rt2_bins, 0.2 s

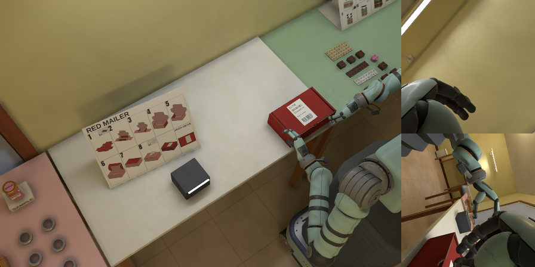R 355 -40 908, 40 43 -81, -21 90 38, 3, tips 13 33 103, 19 50 106, 3 46 106. L 377 185 946, 87 0 -50, -50 -2 -87, 34, tips 12 -16 104, 18 -63 105, 4 -63 105. Base. Camera -116 890 2404, 42 -26 -87, -54 -84 -1

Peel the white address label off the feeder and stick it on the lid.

0 137 98 145 128 138 128 144 128 123 128 127 133 127 129 133 127 127 139 135 128 128 128 132 128 128 128 128 128 128 128 128 128 128 128 128
